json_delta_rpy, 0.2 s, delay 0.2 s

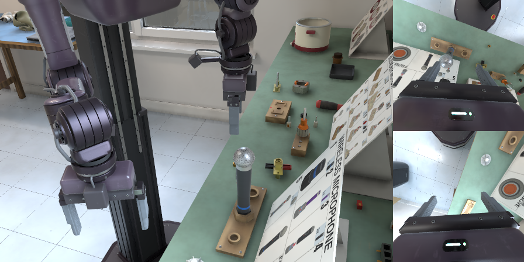R 391 -319 1011, 0 0 -100, 64 76 0, 110. L 360 49 1056, 0 0 -100, -61 79 0, 88. Base. Camera 867 -514 1491, -64 56 -52, 68 73 -6

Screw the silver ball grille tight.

{"left": {"grip": 0.83}}
